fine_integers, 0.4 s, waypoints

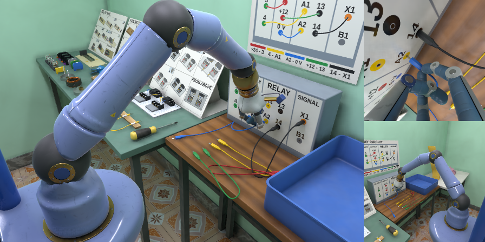R 674 -27 82, 39 -1 -92, -92 2 -39, 12, tips 0 28 100, 7 -1 142, -7 -1 142. Base. Camera -34 -523 582, 53 68 -50, 78 -62 -2
67400,-2673,8158,-19788,20250,-4172,1249,0,2815,10036,700,-88,14179,-745,-109,14194,0,0,0

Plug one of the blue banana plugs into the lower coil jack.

68496,-2713,8444,-19774,20248,-4180,1396,0,2806,10043,-872,-307,13228,837,-219,13302,1,-1,1
